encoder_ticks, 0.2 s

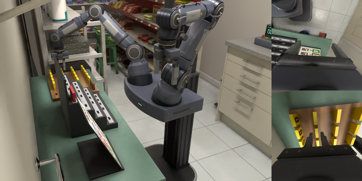R joints 35 35 -5 73 -15 61 -116, 448 -546 88, 0 0 -100, -99 11 0, 26. L joints 22 -22 5 105 -17 91 -18, 241 360 331, 0 0 -100, 0 100 0, 110. Torso joints 510. Base. Camera 788 1098 724, -44 -78 -45, -87 49 0
2444,2442,1995,2878,1878,2740,727,26,2297,1798,2110,3246,1853,3079,1845,110,510,0,0,2048

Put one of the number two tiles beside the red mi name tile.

2449,2456,1995,2881,1877,2723,726,26,2297,1798,2110,3246,1853,3079,1845,110,510,0,0,2048
